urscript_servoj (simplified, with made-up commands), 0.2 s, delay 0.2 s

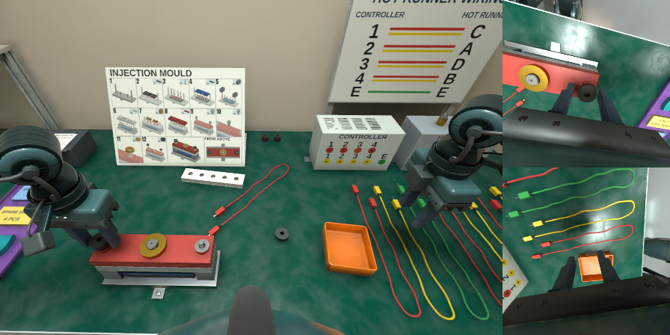R joints 105 70 -112 115 -89 81 -46, 399 -323 143, 0 -1 -100, -100 1 0, 40. L joints 109 70 -119 128 -92 77 55, 347 285 124, 0 1 -100, 2 100 1, 44. Torso joints 376. Base. Head 0 43. Camera 112 0 529, 73 0 -68, 0 -100 0
right: servoj([1.8330, 1.2178, -1.9468, 2.0037, -1.5451, 1.4217, -0.7962])
right: rq_move(162)
left: servoj([1.8996, 1.2292, -2.0844, 2.2299, -1.6130, 1.3484, 0.9573])
left: rq_move(152)
set_torso([0.376])
set_base([0.000, 0.000, 0.0000])
set_head([0.0000, 0.7489])

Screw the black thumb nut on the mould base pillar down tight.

right: servoj([1.8358, 1.2182, -1.9453, 2.0046, -1.5425, 1.4259, -0.7957])
left: servoj([1.8943, 1.2374, -2.0742, 2.2357, -1.6163, 1.3530, 1.9221])
set_torso([0.374])
set_base([0.000, 0.000, -0.0002])
